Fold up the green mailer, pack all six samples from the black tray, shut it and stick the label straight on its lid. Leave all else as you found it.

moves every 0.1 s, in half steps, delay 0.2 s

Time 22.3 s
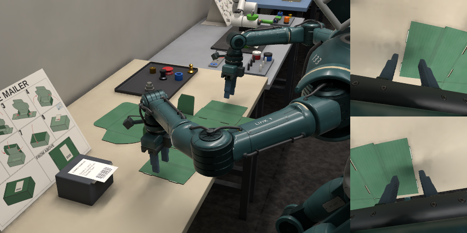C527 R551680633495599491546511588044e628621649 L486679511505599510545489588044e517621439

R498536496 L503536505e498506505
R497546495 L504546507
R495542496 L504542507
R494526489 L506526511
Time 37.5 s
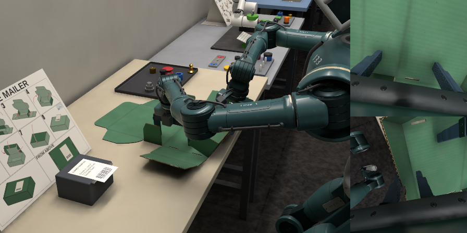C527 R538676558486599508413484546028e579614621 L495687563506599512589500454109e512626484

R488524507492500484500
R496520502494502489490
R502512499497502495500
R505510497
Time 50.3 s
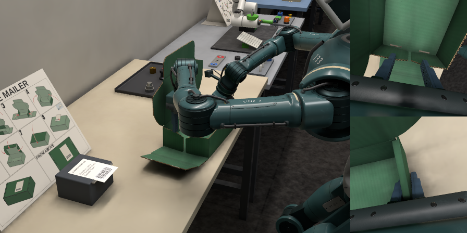C527 R528687604462589524546496589013e603624640 L503671545499600501589502454055e509616470

hold
L492496484496496497500
L484472470496490497489
L478466462499470498500
L475478461500450500483
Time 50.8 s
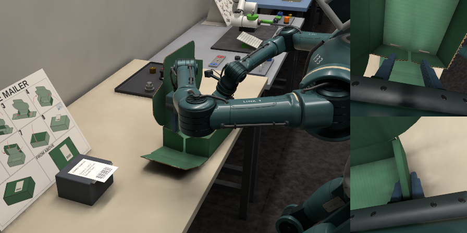C527 R528687604463590524546496589013e603624640 L503670544499600500589501454056e509615469

L475496457499440498500
L474500455499436498487
L474502455499436498500e506494460
L472502456500438500487
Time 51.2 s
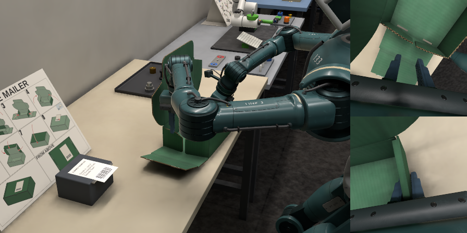C527 R528687604463590524546496589013e603623640 L498665533500600500599500490028e510614459

L470504457500438500500
L468508461501440497495
L461512462506440494500
L456518460515442490500
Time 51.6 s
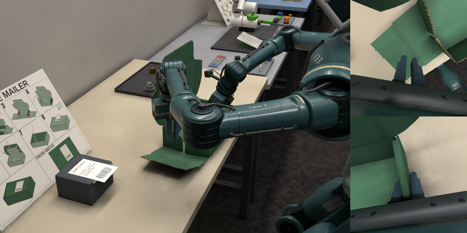C527 R528687604463590524546496589013e603623640 L494665524499600500596500529011e512613452

L450524461518444488500
L445526466520444487494
L444528466520444487500
L446528467518446488500
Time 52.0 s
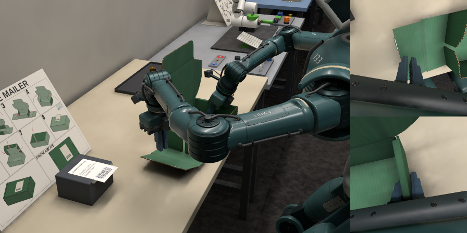C527 R528687604463590524546496589012e603623640 L485668515504599510574490566006e515616443

L465520480511466492500e509500479
Re502512499 Le502496492
hold
L499502503498500501500
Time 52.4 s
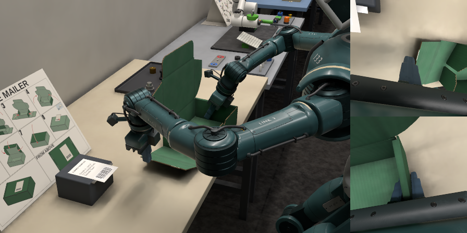C527 R528687604463590524546496589012e603623640 L476673509506597525546476586000e518618436

hold
hold
hold
hold
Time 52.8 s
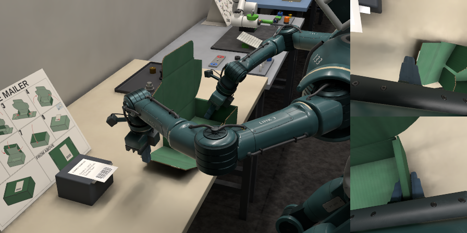C527 R528687604463590524546496589013e603623640 L476672509505597524545476586000e518618436

L496504505
L494506506
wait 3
L498528505504500500500
L500554509507498501500
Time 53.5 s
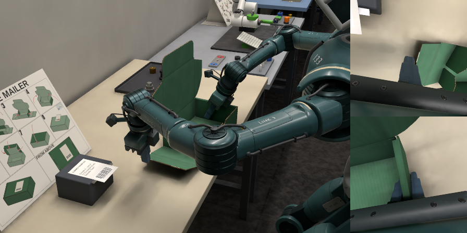C527 R528687604463590524546496589013e603623640 L475673509505597524545476586000e518618436

L502566508509498500500
L504558512510498502510
L512532527517496507507
L521502543525492514514
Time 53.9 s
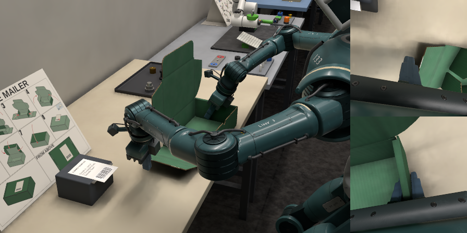C527 R528687604463590524546496589013e603623640 L476681510504596529545473585000e519622436

L516468535531488520500
L507450517530486523527
L504438512526486523500
L507434517520488521523
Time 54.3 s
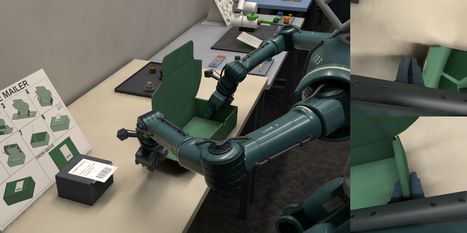C527 R528687604463590524546496589013e603623640 L479682516493590544543463582010e522624430

L512434527512492514500
L516440539503496505518e490482507
L523446551
L526456558499500498517
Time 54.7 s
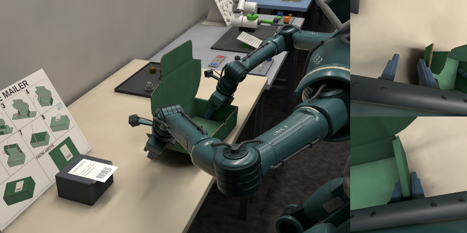C527 R528687604462590524546496589013e603623640 L481668519476580555542458580042e527620422

L526470558
L524484553500502500507
L521492548
L522498545
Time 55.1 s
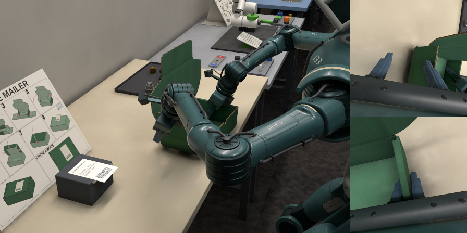C527 R528687604462590523546496589013e603623640 L487658531475580555542458580070e521619431

L525506552
L530516561499500498500
L529532564e478512552
L525548555
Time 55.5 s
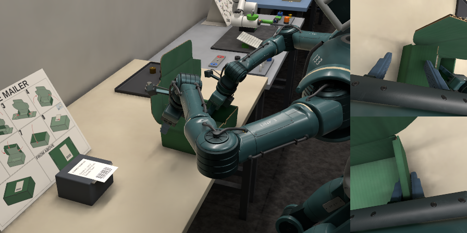C527 R528687604462590524546496589012e603623640 L492657540475580555542458580070e518620436

L518558543
L513562529499500498490
L507556517490500503500
L502548508482500509483
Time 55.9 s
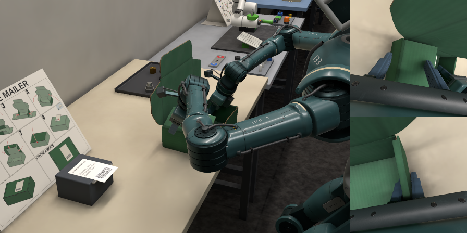C527 R528687604463590524546496589013e603623640 L497665551475580555542458580070e514623446

L498540501472502515500
L499542503464502517487
L496542500454500520500e485488574
L496536500451502524500e487484586
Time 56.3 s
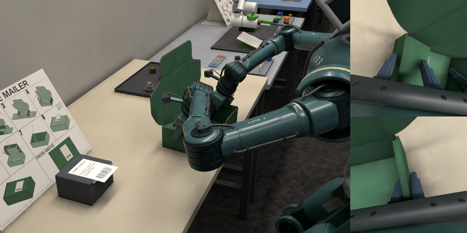C527 R528687604462590524546495589012e603623640 L498673552469584545544470585051e513626453

L495534498458502520500
L493530495469500514490
L493522495483500507490
L497518499493502499490
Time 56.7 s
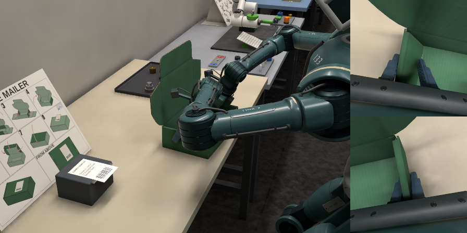C527 R528687604462590524546496589013e603623640 L498679551455588518546506588040e510623468

L497516499500502496500
L495516496505502493490
L494518494507500492490
L494520494505500493490
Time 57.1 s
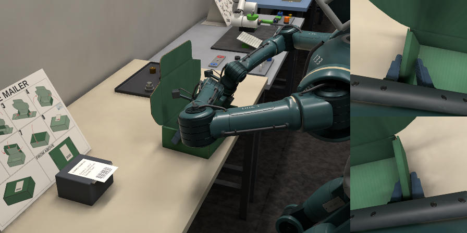C527 R528687604462590524546496589013e603623640 L497680550452587513546512588029e510623470

L494524492503500494490
L493528490500498496490
L493530490496498497500
L494532492
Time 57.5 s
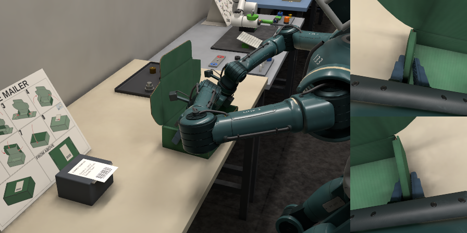C527 R528687604462590524546496589013e603623640 L496680549456588521547503588018e511624464

L494542492
L494550492
L494558492492500498490
L495562491491502496504
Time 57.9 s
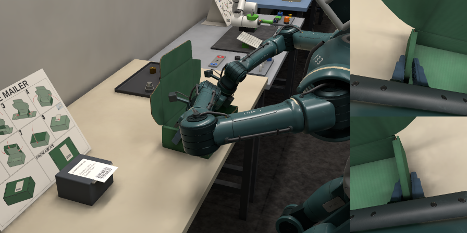C527 R528687604462590524546496589013e603623640 L496680549456587522547501589016e511625463

L497566495491502496500
L496558497492502498500
L493542499
R495506503499500498500 L495506503499500498500
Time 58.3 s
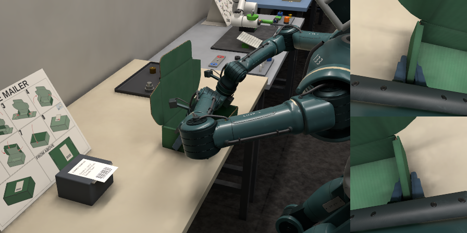C527 R528687604463590524546496589013e603623640 L496685548456588520546503589011e511627464

hold
hold
hold
hold
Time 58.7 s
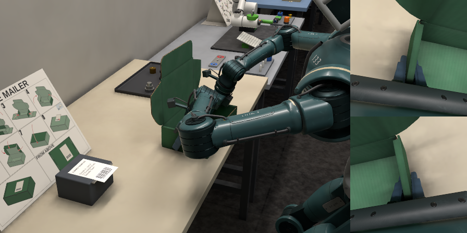C527 R527687604465591523546496589013e602623640 L496685549459589519547503588011e511627464

R503502501502500504513 L499502498500500504515
R505490497 L504490495
R521454489 L521456489
R533416478 L538420482
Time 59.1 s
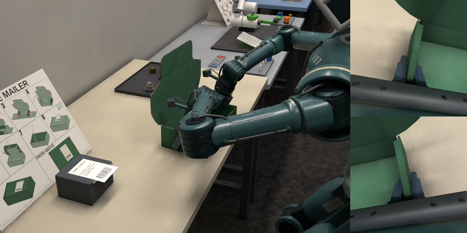C527 R527687604464590523546495589013e602622640 L496685549458589519547503588014e511627464

R542400473e514452513 L547402477e495456487
R545404478500500500509e516450512 L548406470499500498500e496450484
R550422510500506500500 L542420451495500491500
R558444546498514501514 L538438423492498484503
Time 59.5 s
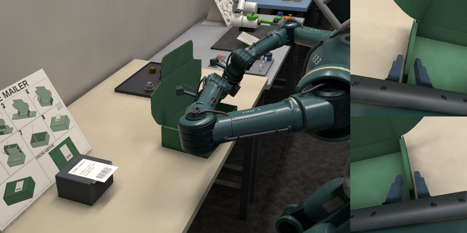C527 R534672600463590524546496589026e605616642 L503671545457588519547504588026e511621462

R565472581497522499500 L531462395488498477500
R568494602497524499510 L524486379486498469506
R569506613497526499500e621500524 L520496367484498465500
R571506612497526499500 L519496365484498465508
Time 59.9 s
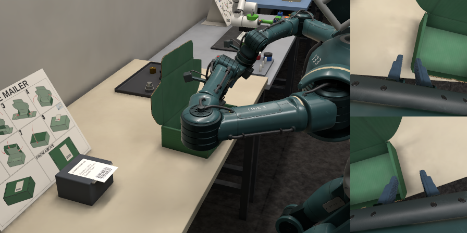C527 R545660608465590526554497584048e617610647 L511657531465593515546503589026e512614450

R573506608498526501500 L520494367484498465500
R577508606498526501500 L520494376485500467500
R580508609497528499500 L513496418489500479500
R580508607497528499500 L506498469
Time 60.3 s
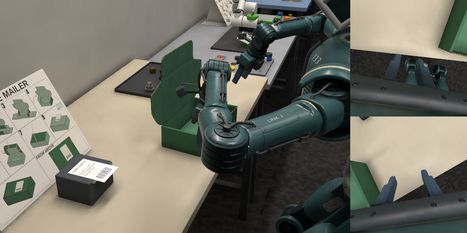C527 R560661631470590530569498573054e643611650 L516656503489599505546501589034e523612426

R579508605498526501500
R579510605498526501500
R580508605498526501500
R580508605497526499500
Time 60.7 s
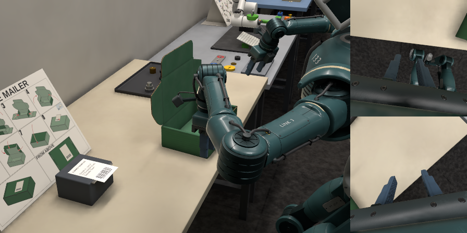C527 R578662654476591534581500558054e665611646 L518656493498600500546501589034e529611419

R581508606497528499500e545502478
R581508606498528501500e535504481 Le501498497
R579506605498526501500e525502487
R575506598500524500500e514498493
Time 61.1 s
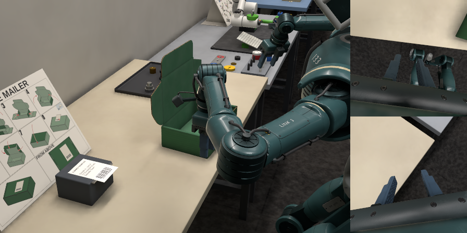C527 R597664679484592536592501539054e679610639 L518656493498600500546501589034e529612419

R549506562500516500500e508500498
Re502500499
L499502498
hold
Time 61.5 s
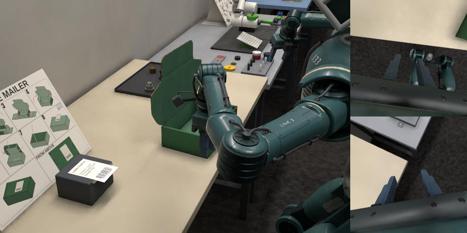C527 R609665695489592537597502526054e681610638 L518655493498600500546501589034e529611419

hold
R500500500
L499498498
L501498497
L501498497
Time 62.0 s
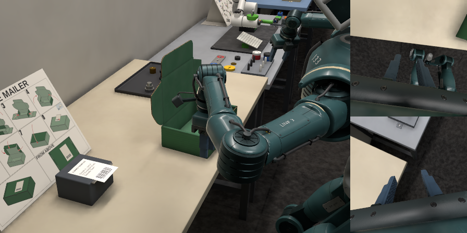C527 R609665695489592537597502525054e681610638 L518656493498600500546501589034e529611419

hold
hold
hold
B500499502
B499496505
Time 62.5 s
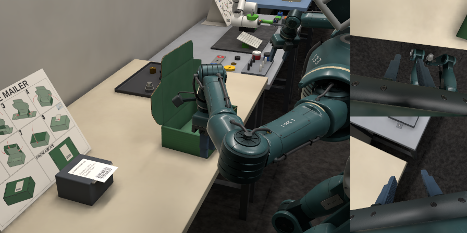C527 R609665695489592537597502525054e681610638 L518655492498600500546501589034e529611419

B499493508
B498489512
B498485517
B497481521
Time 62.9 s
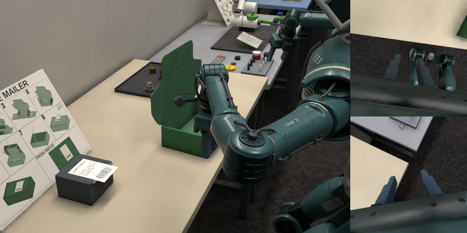C527 R608665696488592537596502527054e681610640 L519655492498600500544501590034e531611419

B497478525
B497475528
B496473531
B496471534
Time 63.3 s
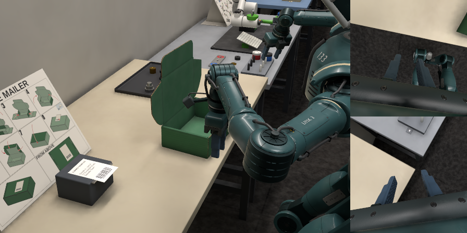C527 R601665702486592536594502533054e678610649 L526655492498600500538501592034e542611420

R500500500 B496468536
B496466538
B495464541
B495462543
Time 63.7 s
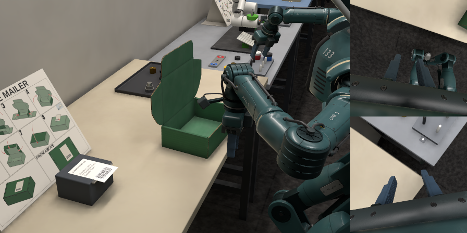C527 R589665709482592534590501543054e671610664 L536655493498600500529501596034e558611422

B495461545
B495460545
B495460546
B495460546
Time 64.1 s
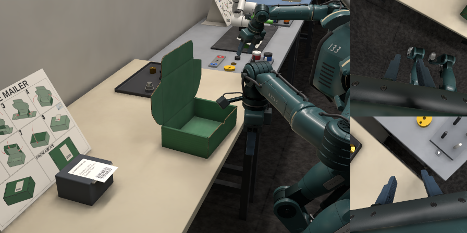C527 R574665717478592532584502554054e661610682 L549655496498600499516501599034e579611428

B495460546
B495460545
B496461544
B496462543
